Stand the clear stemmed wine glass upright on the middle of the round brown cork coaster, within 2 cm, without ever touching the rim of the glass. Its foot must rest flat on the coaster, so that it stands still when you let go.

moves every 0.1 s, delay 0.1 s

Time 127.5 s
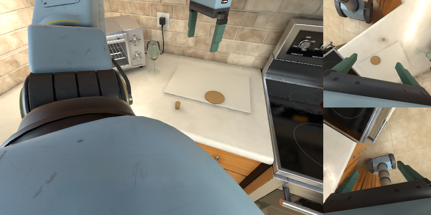C546 R590568268499600499539500408110e599523196 L532550367499600500461500592110e458501356

hold
L498502502501502501500
L495506505502504503500
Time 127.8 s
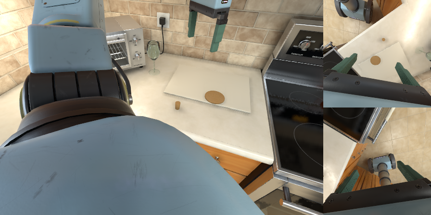C546 R590568268499600499539500408110e599523196 L532550367499600500461500592110e458500356

L490511509504508506500
L486516513506512508500
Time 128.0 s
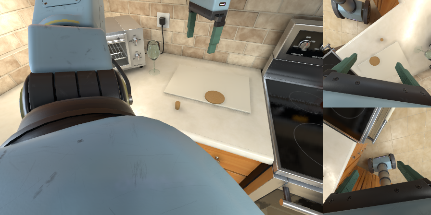C546 R590568268499600499539500408110e599523196 L530552368496600502465497594110e458501356

L484519516507514510500
L483519517507514510500
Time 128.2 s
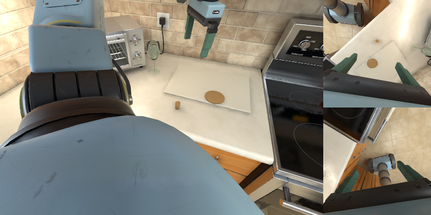C546 R590568268499600499539500408110e599523196 L527555372491599507475490596110e458502356

L483519516507514510500
L483519516508514510500
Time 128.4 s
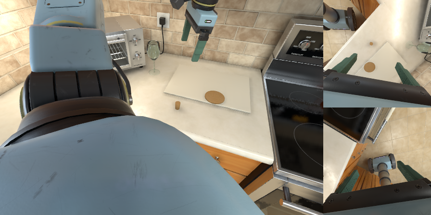C546 R590568268499600499539500408110e599523196 L523560375484598514486484598110e458503357

L483519517508514510500
L483518517507514510500
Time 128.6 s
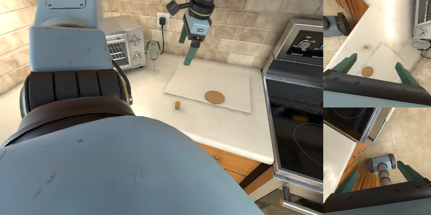C546 R590568268499600499539500408110e599523196 L520564379479595522498477597110e457504357

L484518517507514510500
L484518517508514511500
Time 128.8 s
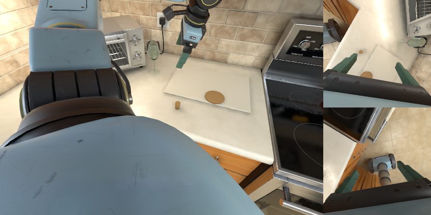C546 R590568269499600499539500408110e599523196 L516568383475592529511473596110e456506358

L485518516508514511500
L485518517507514510500
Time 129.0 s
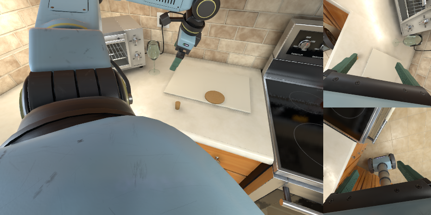C546 R590568268499600499539500408110e599523196 L513572386471588537523468592110e456508358

L484518517507515510500
L484518517507515510500
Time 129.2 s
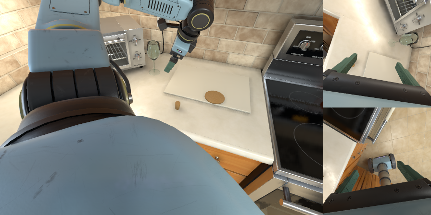C546 R590568269499600499539500408110e599523196 L509576390469584545536466587110e455509358

L485517517507514510500
L486518517508514510500
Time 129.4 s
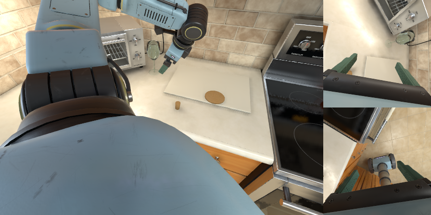C546 R590568268499600499539500408110e599523196 L506580394469579553548465581110e453510358

L486518517508514510500
L485517516507514510500
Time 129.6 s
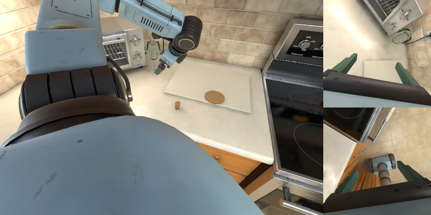C546 R590568269499600499539500408110e599523196 L503584398469573561559464573110e453510358

L486517517507514510500
L487517517508514510500
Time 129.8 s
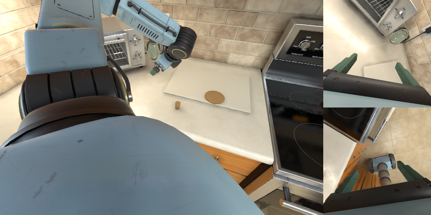C546 R590568268499600499539500408110e599523196 L500587401471568568568465564110e453509358

L487518517508514510500
L488517518507515510500
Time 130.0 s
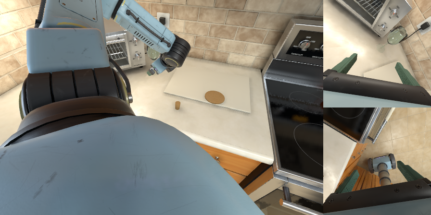C545 R590568269499600499539500408110e599523196 L497591405474561575577467554110e454510358

L489516519507515510500
L489516520507514510500
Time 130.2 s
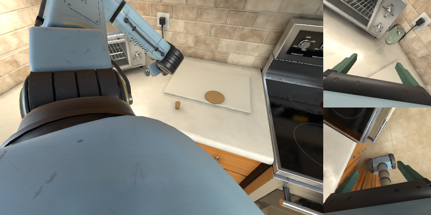C546 R590568268499600499539500408110e599523196 L494595409479555580585471543110e454510359

L491516520507514510500
L492515521508514510500
